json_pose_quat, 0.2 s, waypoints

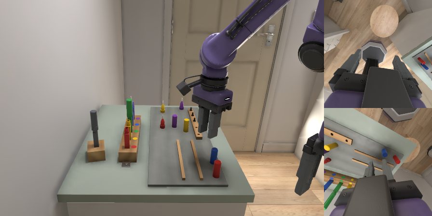R 387 -346 102, 0 0 -100, -3 100 0, 26. L 474 -7 165, 0 0 -100, 0 -100 0, 94. Camera 834 57 421, -54 -74 -40, -82 58 3
{"right": {"position": [0.387, -0.346, 0.102], "rotation": [0.000, -0.014, 1.000, -0.002], "gripper": 0.026}, "left": {"position": [0.474, -0.007, 0.165], "rotation": [0.000, -1.000, 0.000, 0.000], "gripper": 0.094}}

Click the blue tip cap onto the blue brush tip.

{"right": {"position": [0.377, -0.321, 0.082], "rotation": [0.000, -0.057, 0.998, 0.002]}, "left": {"position": [0.475, -0.007, 0.165]}}
